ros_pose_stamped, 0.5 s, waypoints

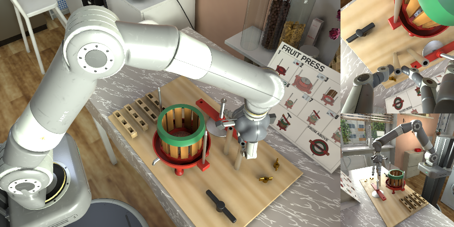R 651 -114 162, 3 7 -100, 35 94 8, 18, tips 0 -21 176, 30 125 157, 0 20 178, -30 124 157. Camera 265 -472 899, 24 60 -76, 90 -42 -5
pose: {position: {x: 0.6510, y: -0.1139, z: 0.1617}, orientation: {x: 0.176, y: 0.984, z: 0.037, w: 0.008}}
gripper: {position: 0.0180}
thumb: {thumb_x: 0.0000, thumb_y: -0.0210, thumb_z: 0.1758}
index: {index_x: 0.0303, index_y: 0.1248, index_z: 0.1570}
middle: {middle_x: 0.0000, middle_y: 0.0203, middle_z: 0.1778}
ring: {ring_x: -0.0303, ring_y: 0.1244, ring_z: 0.1573}

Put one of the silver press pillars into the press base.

pose: {position: {x: 0.6508, y: -0.1138, z: 0.1739}, orientation: {x: 0.172, y: 0.984, z: 0.041, w: 0.007}}
gripper: {position: 0.0000}
thumb: {thumb_x: 0.0000, thumb_y: -0.0031, thumb_z: 0.1682}
index: {index_x: 0.0303, index_y: 0.1173, index_z: 0.1634}
middle: {middle_x: 0.0000, middle_y: -0.0071, middle_z: 0.1654}
ring: {ring_x: -0.0303, ring_y: 0.1174, ring_z: 0.1633}
